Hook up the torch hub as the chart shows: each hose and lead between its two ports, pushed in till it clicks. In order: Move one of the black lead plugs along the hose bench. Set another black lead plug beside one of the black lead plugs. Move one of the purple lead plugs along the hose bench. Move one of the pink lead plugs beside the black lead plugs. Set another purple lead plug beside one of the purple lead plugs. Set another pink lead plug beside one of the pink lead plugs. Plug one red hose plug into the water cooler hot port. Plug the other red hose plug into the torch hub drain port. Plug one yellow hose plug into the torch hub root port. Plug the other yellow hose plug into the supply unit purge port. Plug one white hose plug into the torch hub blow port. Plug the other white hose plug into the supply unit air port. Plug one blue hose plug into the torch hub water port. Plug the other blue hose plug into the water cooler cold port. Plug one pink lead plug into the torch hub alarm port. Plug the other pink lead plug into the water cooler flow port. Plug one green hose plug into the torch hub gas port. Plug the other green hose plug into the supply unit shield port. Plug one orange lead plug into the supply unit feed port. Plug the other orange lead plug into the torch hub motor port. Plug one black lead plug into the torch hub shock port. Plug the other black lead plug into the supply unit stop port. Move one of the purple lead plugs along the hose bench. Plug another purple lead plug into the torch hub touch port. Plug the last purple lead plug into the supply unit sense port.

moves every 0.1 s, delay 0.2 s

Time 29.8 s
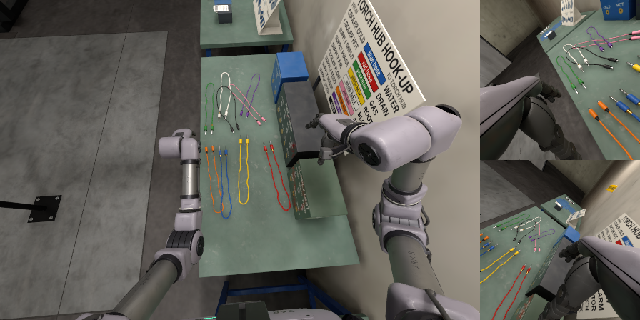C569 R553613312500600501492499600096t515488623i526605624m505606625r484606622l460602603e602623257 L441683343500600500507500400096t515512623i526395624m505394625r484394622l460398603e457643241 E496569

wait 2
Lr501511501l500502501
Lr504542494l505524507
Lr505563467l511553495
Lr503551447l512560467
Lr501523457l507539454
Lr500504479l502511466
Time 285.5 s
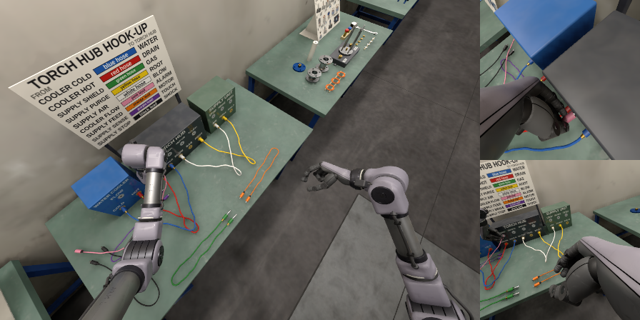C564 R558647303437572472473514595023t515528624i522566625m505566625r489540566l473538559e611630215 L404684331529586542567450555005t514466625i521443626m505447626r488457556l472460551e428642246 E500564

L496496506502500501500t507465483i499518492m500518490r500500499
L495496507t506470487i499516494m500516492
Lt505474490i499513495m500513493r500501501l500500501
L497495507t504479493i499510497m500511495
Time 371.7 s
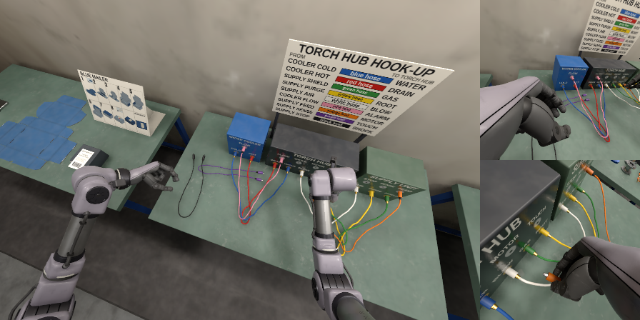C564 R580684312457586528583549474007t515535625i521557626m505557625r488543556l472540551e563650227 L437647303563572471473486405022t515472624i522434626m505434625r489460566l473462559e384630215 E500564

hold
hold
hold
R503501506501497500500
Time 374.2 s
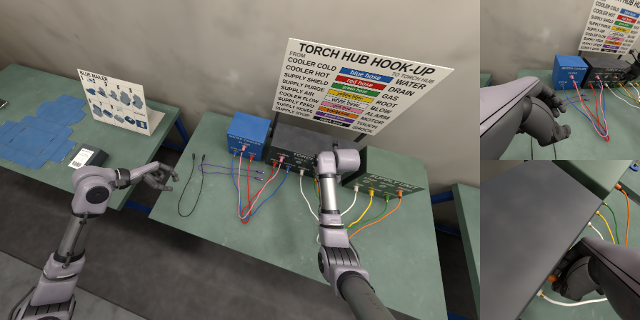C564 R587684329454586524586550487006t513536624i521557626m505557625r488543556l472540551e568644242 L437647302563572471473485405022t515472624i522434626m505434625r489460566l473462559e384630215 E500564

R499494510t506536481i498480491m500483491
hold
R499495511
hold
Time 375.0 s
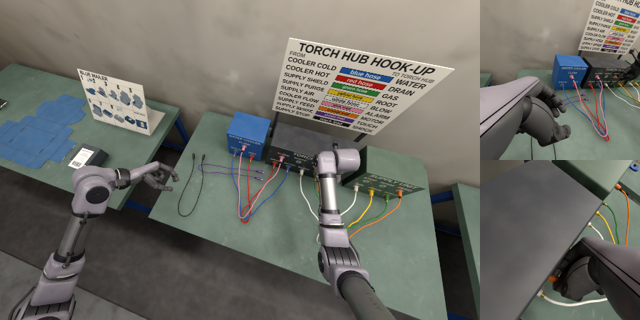C564 R586684329454586524586549487005t513538624i521558626m505558625r488543556l472540551e568644242 L437647302563572471473485405022t515472624i522434626m505434625r489460566l473462559e384630215 E500564

R495492511
R497491511
R499492510
R501493509
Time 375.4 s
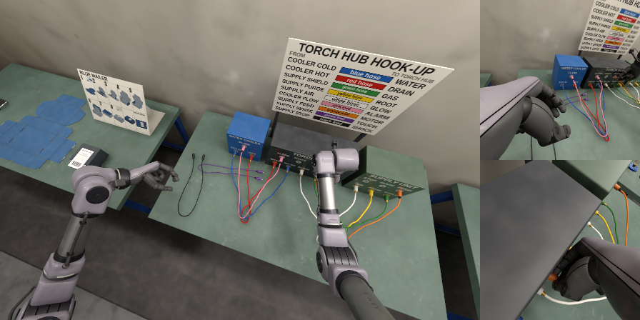C564 R586683329454586524586549486005t514538623i522559626m505558625r488543556l472540551e567644242 L437647302563572471473485405022t515472624i522434626m505434625r489460566l473462559e384630215 E500564

R502494508
R502494508
hold
hold
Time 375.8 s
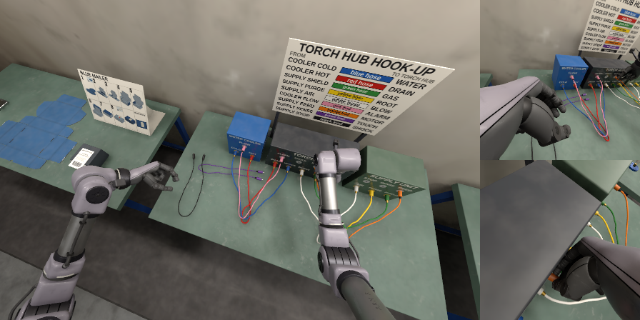C564 R586683329454585524586550487005t514538623i521559626m505558625r488543556l472540551e568644242 L437647302563572471473485405022t515472624i522434626m505434625r489460566l473462559e384630215 E500564

R503496508
R504498508
R504499508
R503500508
R501500508
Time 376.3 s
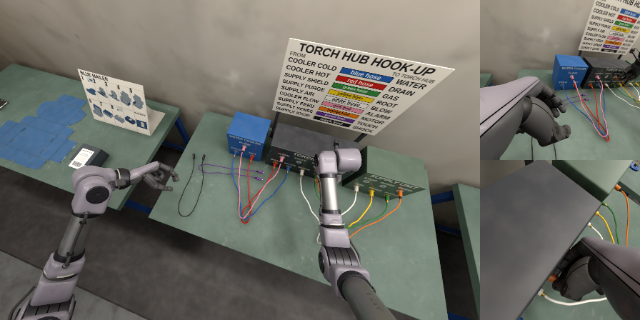C564 R587683329454585524586550487005t513538623i521558626m505558625r488543556l472540551e569644242 L437647302563572471473485405022t515472624i522434626m505434625r489460566l473462559e384630215 E500564

R499500509t508535481i498481491
R496499509
R495499509
hold
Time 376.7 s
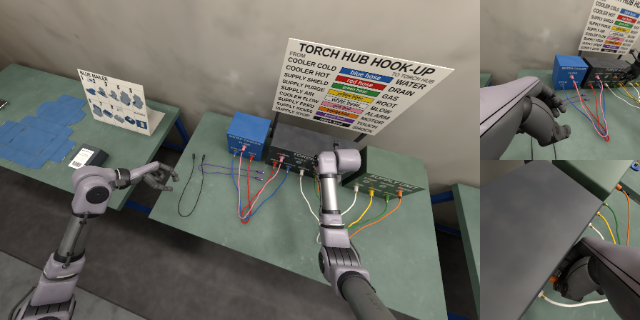C564 R587684329454585524586550487005t512537623i521557625m505558625r488543556l472540551e568644242 L437647302563572471473485405022t515472624i522434626m505434625r489460566l473462559e384630215 E500564

R496498510
hold
hold
R497498501501500500500t507532484i498481492m500483491
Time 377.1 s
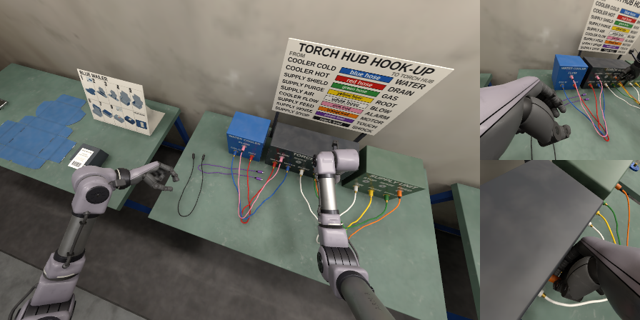C564 R586684329455586524586549487005t512538623i521558626m505558625r488543556l472540551e567644242 L437647302563572471473485405022t515472624i522434626m505434625r489460566l473462559e384630215 E500564

R497499492500500501500t506527489i499484494m500486493
R495500487t505523491i499486495m500488494
R494502482t502520492i499486495m500491495
R491502477499504500500t502518493i499487495m500492496
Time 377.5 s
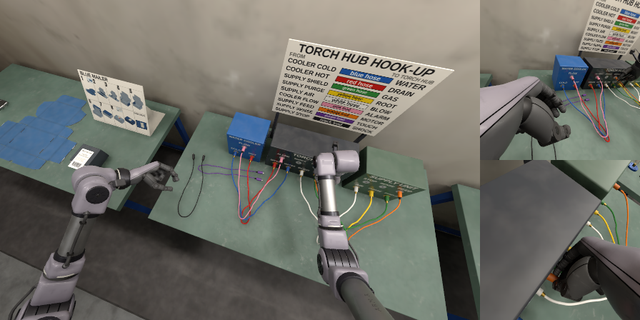C564 R586684327454585525586550487005t514538624i521559626m505557625r488543556l472540551e568646238 L437647303563572472473486405022t515472624i522434626m505434625r489460566l473462559e384630215 E500564

R489500474499508500500t502517493i499489495
R488499475498510501500t502516494i499489496m500492496
R491500479498510501500i499490497m500493497
R495500489t502515495i499491497
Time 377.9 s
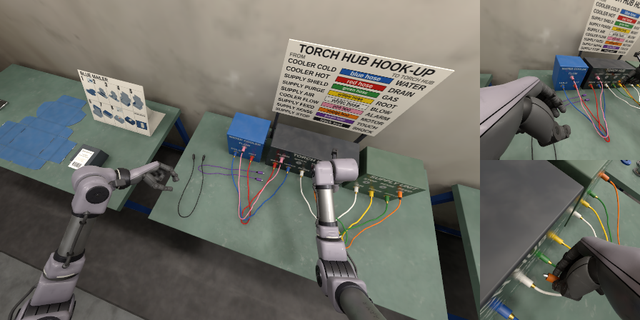C564 R581684316456586528584550478005t513537624i521557625m505557625r488543556l472540551e565649230 L437647303563572471473485405022t515472624i522434626m505434625r489460566l473462559e384630215 E500564

hold
Ri499492497
hold
Rm500494497
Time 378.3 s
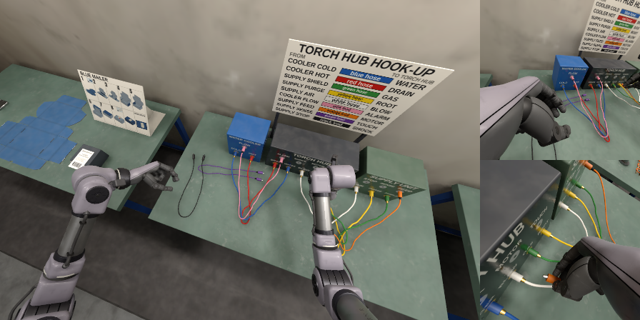C564 R580684313457586529582550473006t512537624i521557626m505558625r488543556l472540551e563650228 L437647303563572471473486405022t515472624i522434626m505434625r489460566l473462559e384630215 E500564

R500499501499501500500
R502498506497502501500
R505498513495504502500
R508498519494505502500
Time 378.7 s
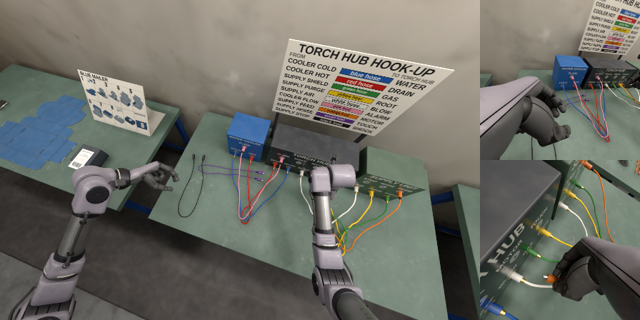C564 R580684314457586528582550471006t512537624i521557626m505558625r488543556l472540551e563649230 L437647303563572471473486405022t515472624i522434626m505434625r489460566l473462559e384630215 E500564

R509497522494504502500
R508497521495503501500
R507498519497502501500
R505500515
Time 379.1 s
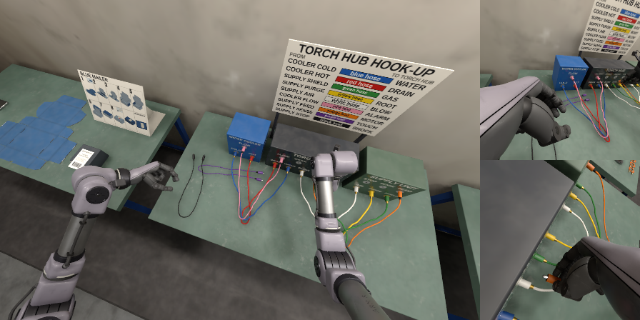C564 R584683324456587523578549461006t512537624i521557626m505558625r488543556l472540551e566644242 L437647303563572471473486405022t515472624i522434626m505434625r489460566l473462559e384630215 E500564

R503500510
R502499508
R502499507501500499500
hold
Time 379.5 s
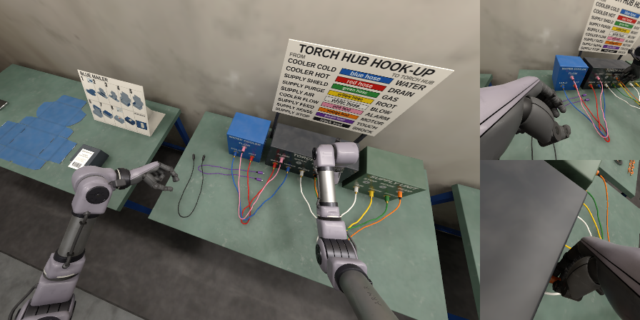C564 R585683328456587523578550461006t512537624i521557626m505558626r488543556l472540551e566641248 L437647303563572471473486405022t515472624i522434626m505434625r489460566l473462559e384630215 E500564

Rt503508497i500494498m500495498
hold
R500500500t502493503i500501501m500502502r500497511l501497508
Rt501497503i500498501m500499502
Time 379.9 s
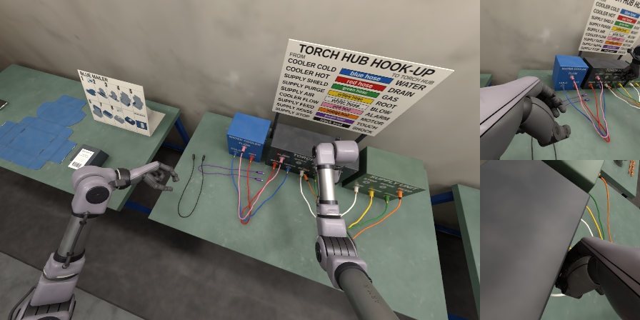C564 R586683329457587523578549461000t514545622i521553624m505553624r488543556l472540551e566641248 L437647303563572471473486405022t515472624i522434626m505434625r489460566l473462559e384630215 E500564

Rt501499502m500497501
Rt501500500i500499500m500499500r500500502
Rt501508497i500495498m500496498r500500499
Rt501512496i499492497m500495497r500500497l500501498
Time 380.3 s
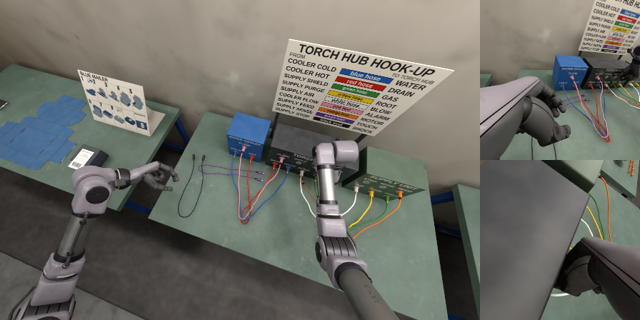C564 R586683329457587523578549461000t515541624i521552626m505552625r489540566l473537559e566641248 L437647303563572471473486405022t515472624i522434626m505434625r489460566l473462559e384630215 E500564

R499500494500499500500t501508497i500495498m500497498r500500498
R497500486500498499500t501498499i500503499m500505500r500500499l500501500
R497501477499493495500t501490501i501508500m500511501r500500502l500500502
R497502471498487492500t500488501i501512501m500511501
R499503470499483490500i501508500
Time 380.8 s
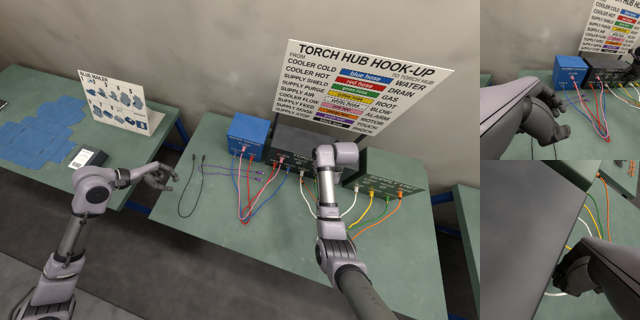C564 R585683323458588521581547465000t515540623i521555625m505555624r489540564l473538558e565644243 L437647303563572471473486405022t515472624i522434626m505434625r489460566l473462559e384630215 E500564

R501504471500481488500i500504500
R502505472500480487500
R503506474501481487500
R504507476502481487500
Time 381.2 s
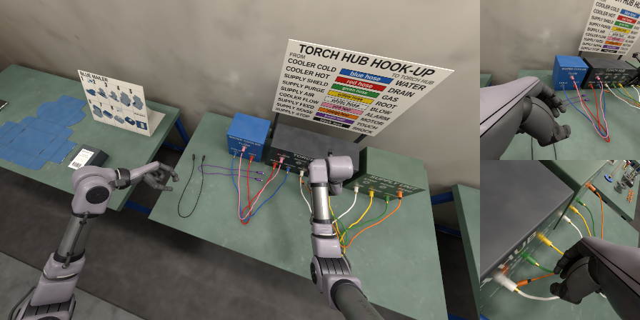C564 R586684310470595510594531489017t515531624i522563625m505563625r489540566l473538559e561649230 L437647303563572471473485405022t515472624i522434626m505434625r489460566l473462559e384630215 E500564

R505508475503480487500
R506510475504481488500
R507512475505482489500
R507515477505483490500
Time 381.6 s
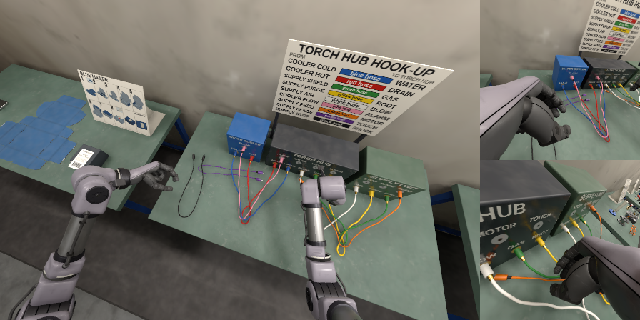C564 R588687301484598508598515514017t515531624i522563625m505563625r489540566l473538559e557652212 L437647303563572471473486405022t515472624i522434626m505434625r489460566l473462559e384630215 E500564

R507517479505485491500
R505517485504489494500
R503515492503493496500
R501509498502497498500
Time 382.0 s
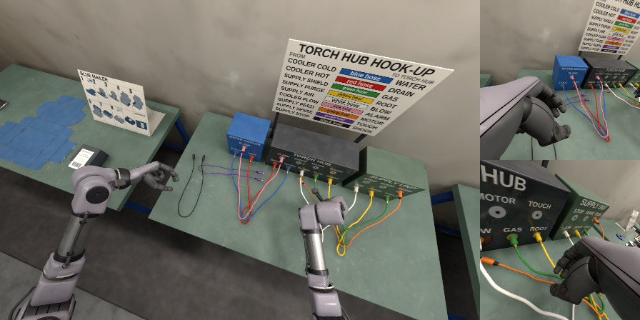C564 R591694292496599512593500537017t515531624i522563625m505563625r489540566l473538559e559651195 L437647303563572471473486405022t515472624i522434626m505434625r489460566l473462559e384630215 E500564

R500504499
R499501500501500500500
R500500500
R500500500
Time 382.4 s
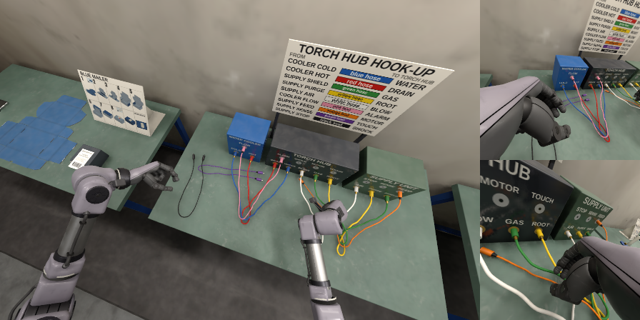C564 R592697291498599514591497541017t515531624i522563625m505563625r489540566l473538559e559651192 L437647303563572471473486405022t515472624i522434626m505434625r489460566l473462559e384630215 E500564

R501502499499500500500
R501505498
R502508496498501500500
R503512494496502499500
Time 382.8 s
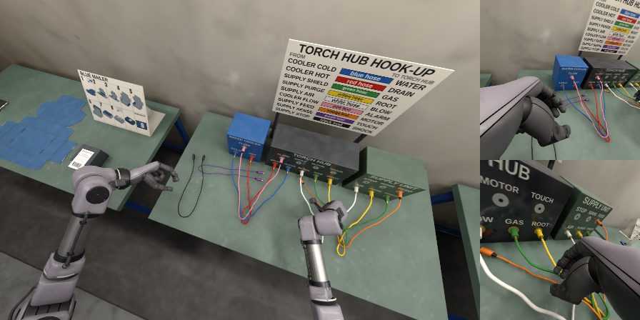C564 R592698290498599513591497541017t515531624i522563625m505563625r489540566l473538559e559651192 L437647303563572471473486405022t515472624i522434626m505434625r489460566l473462559e384630215 E500564

R503513494496502499500
R502512495496502500500
R502514497
R503517500
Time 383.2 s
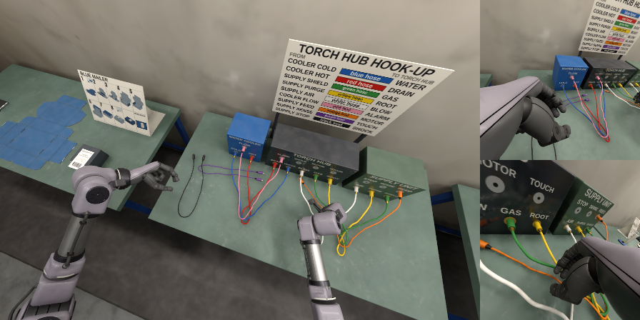C564 R593703288499600509592498539017t515531624i522563625m505563625r489540566l473538559e559651193 L437647303563572471473486405022t515472624i522434626m505434625r489460566l473462559e384630215 E500564

R505515501
R509509503
R511505504
R511504505500500499500
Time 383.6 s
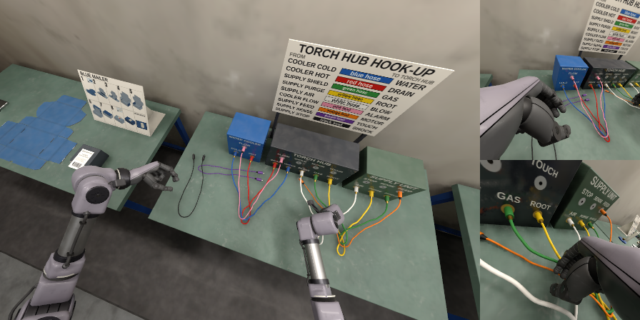C564 R595709288498600507592499539017t515531624i522563625m505563625r489540566l473538559e561651194 L437647303563572471473486405022t515472624i522434626m505434625r489460566l473462559e384630215 E500564

R509506504
R507507503
R504507501m500501501
R502506500
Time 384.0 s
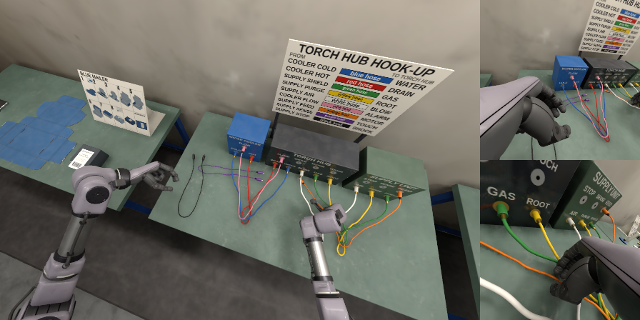C564 R599711290499600507592498539017t515531624i522563625m505562625r489540566l473538559e564651197 L437647303563572471473486405022t515472624i522434626m505434625r489460566l473462559e384630215 E500564

R501504500m500502501
hold
hold
Rt500501500i500499500m500500501
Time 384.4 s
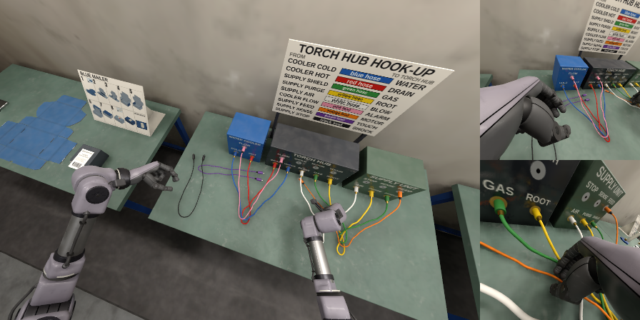C564 R600713290499600507592498539017t515531624i522563625m505562625r489540566l473538559e564651197 L437647303563572471473486405022t515472624i522434626m505434625r489460566l473462559e384630215 E500564

Rt500505500i500495500m500496500
Rm500495500
Rt500505500i499494500m500494500
Rt500505500i499494500m500495500
Rt500505500i499494500m500495500
Rt500505500i499494500m500495500
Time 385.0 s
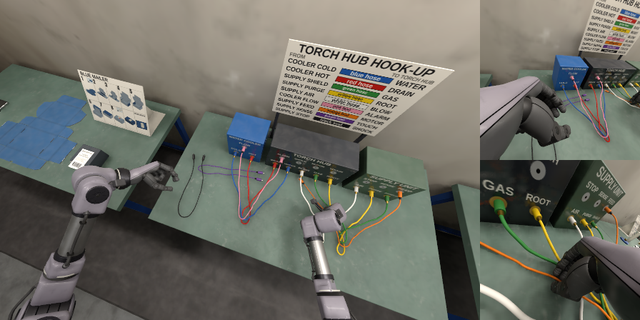C564 R600713290499600507592498539006t515536624i521557626m505556625r489540566l473538559e564651197 L437647303563572471473486405022t515472624i522434626m505434625r489460566l473462559e384630215 E500564

Rt500506500i499493499m500495500
Rt501508499i499493498m500494499
Rt501507499i500496499m500498499
Rt502514495i499492497m500494496r500500499l500500499
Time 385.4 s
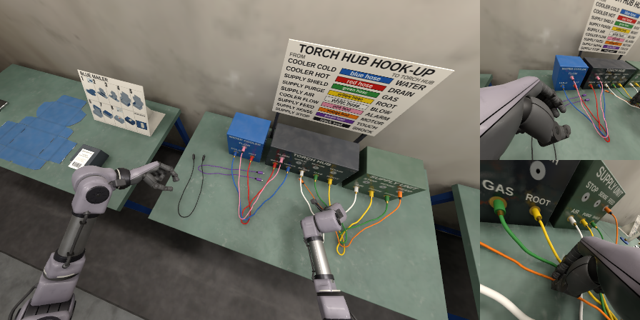C564 R600713290499600507592498539000t514538626i521551626m505552627r489540566l473538559e564651197 L437647303563572471473486405022t515472624i522434626m505434625r489460566l473462559e384630215 E500564

Rt503522492i499489496m500490495r500500497l500500497
Rt503526489i499486494m500487493
Rr500500497
Rr500500497l500500498
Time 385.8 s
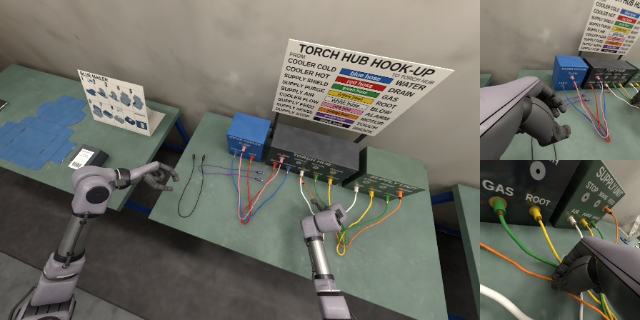C564 R600713290499600507592498539000t514539625i521549625m505551626r489540563l473538557e564651197 L437647303563572471473486405022t515472624i522434626m505434625r489460566l473462559e384630215 E500564

Rl500500498
Rr500500497l500500498
Rr500501497l500501498
Rt505532485i499484493m500484491l500501498
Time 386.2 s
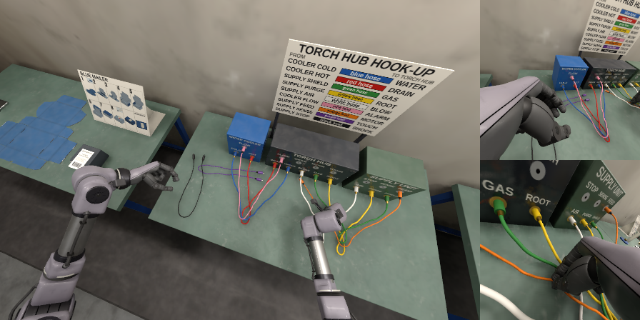C564 R600713290499600507592498539000t514539625i521549625m505551626r489540561l473538555e564651197 L437647303563572471473486405022t515472624i522434626m505434625r489460566l473462559e384630215 E500564

R500502499t506540479i498480490m500480488r500501498l500501498
R500503498t507541478r500501498l500501498
R500502495500501500500i498480490
R501502490500502501500r500501499l500501499
